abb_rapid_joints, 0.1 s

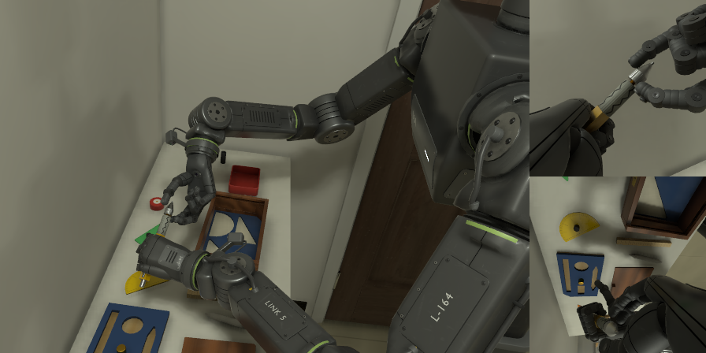R joints 30 18 -36 88 78 -70 161, 516 32 988, 38 92 -7, -51 15 -85, 25, tips 12 21 104, 20 58 105, 5 58 105, -9 34 55, -18 32 50. L joints 18 33 -55 96 -48 -28 115, 546 73 914, 53 -49 -69, -82 -10 -57, 17, tips -11 -5 100, 17 -35 53, 4 -35 55, -8 -32 46, -18 -31 47. Torso joints 839. Base. Camera 338 636 1516, 3 -82 -57, -99 -12 12
T_ROB_R: MoveAbsJ [29.8,18.4,-36.4,88.2,78.1,-70.3,160.8], vmax, fine, tool0;
T_ROB_R: g_MoveTo 24.8;
T_ROB_R: Set_thumb [12.2,20.7,104.1];
T_ROB_R: Set_index [19.8,57.8,105.0];
T_ROB_R: Set_middle [5.4,58.3,105.0];
T_ROB_R: Set_ring [-8.7,34.3,55.0];
T_ROB_R: Set_little [-17.8,32.4,50.0];
T_ROB_L: MoveAbsJ [18.4,33.4,-54.8,95.5,-47.8,-27.7,115.1], vmax, fine, tool0;
T_ROB_L: g_MoveTo 17.2;
T_ROB_L: Set_thumb [-11.3,-5.5,99.9];
T_ROB_L: Set_index [17.0,-35.4,53.3];
T_ROB_L: Set_middle [4.2,-35.2,54.5];
T_ROB_L: Set_ring [-8.5,-32.0,45.7];
T_ROB_L: Set_little [-18.4,-31.4,46.8];
Set_torso [839.3];
Set_base [0.0,0.0,0.0];

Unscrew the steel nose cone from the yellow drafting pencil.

T_ROB_R: MoveAbsJ [29.8,18.5,-36.4,88.2,78.2,-70.3,160.3], vmax, fine, tool0;
T_ROB_R: g_MoveTo 20.6;
T_ROB_R: Set_thumb [12.2,23.6,104.1];
T_ROB_R: Set_index [19.8,54.8,105.0];
T_ROB_R: Set_middle [5.4,54.8,105.0];
T_ROB_R: Set_ring [-8.8,34.3,55.2];
T_ROB_R: Set_little [-17.3,32.2,49.4];
T_ROB_L: MoveAbsJ [18.4,33.4,-54.8,95.5,-47.7,-27.7,115.1], vmax, fine, tool0;
T_ROB_L: g_MoveTo 18.0;
T_ROB_L: Set_thumb [-11.5,-4.6,99.8];
T_ROB_L: Set_index [16.8,-36.4,52.5];
T_ROB_L: Set_middle [4.3,-35.7,53.8];
T_ROB_L: Set_ring [-8.7,-33.1,46.6];
T_ROB_L: Set_little [-18.5,-34.3,44.1];
Set_base [0.1,0.1,0.0];
